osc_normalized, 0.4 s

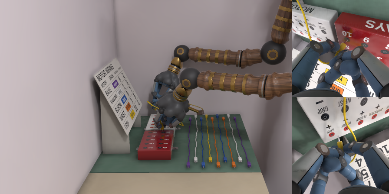R 728 -301 90, 47 30 -83, 70 44 56, 0, tips 0 17 151, 10 12 175, 0 -24 111, -14 -4 180. L 677 -68 76, 45 -44 -78, -55 55 -63, 0, tips 0 -18 148, 14 -1 179, 0 24 111, -13 0 178. Base. Camera 522 1474 600, 14 -96 -25, -99 -12 -6

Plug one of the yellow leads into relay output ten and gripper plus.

[-0.001, 0.002, 0.001, 0.000, 0.000, 0.000, 1.00, 0.000, 0.000, 0.000, 0.000, 0.000, 0.000, 0.000, 0.000, 0.000, 0.000, 0.000, 0.000, -0.039, 0.028, -0.005, 0.156, 0.158, 0.000, 1.00, 0.000, 0.000, 0.000, 0.000, 0.000, 0.000, 0.000, 0.000, 0.000, 0.000, 0.000, 0.000, 0.000, 0.000, 0.000]
